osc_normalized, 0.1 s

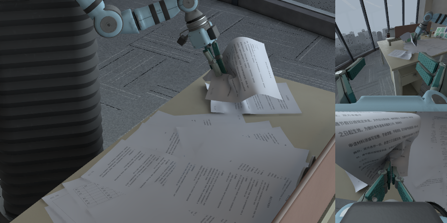R 535 -350 908, 38 -30 -88, -59 -80 2, 2. L 535 248 1003, 45 -89 -7, -89 -44 -11, 120. Camera 47 -1813 1685, 19 83 -52, 98 -21 2

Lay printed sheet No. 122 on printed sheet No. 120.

[0.041, 0.114, -0.051, -0.014, 0.012, 0.021, 1.00, 0.000, 0.000, 0.000, 0.000, 0.000, 0.000, -1.00]
